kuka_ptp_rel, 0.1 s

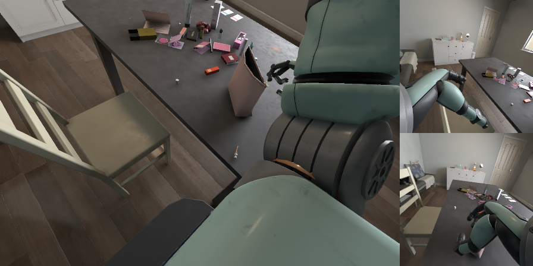R joints 148 60 100 133 44 111 25, 222 -458 242, 27 52 -81, 91 -42 4, 21, tips 14 16 90, 13 63 92, 5 37 62. L joints 76 50 -28 96 105 -78 89, 578 58 375, -14 -78 -60, -99 13 6, 81, tips 13 10 103, 18 -89 104, 3 -89 105. Torso joints 196. Camera 140 -54 540, 29 -44 -85, -69 -72 13

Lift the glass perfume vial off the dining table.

R: PTP_REL {A1 0.34, A2 1.96, A3 1.11, A4 0.08, A5 0.25, A6 -2.09, A7 -4.34}
R: GRIP(20.8)
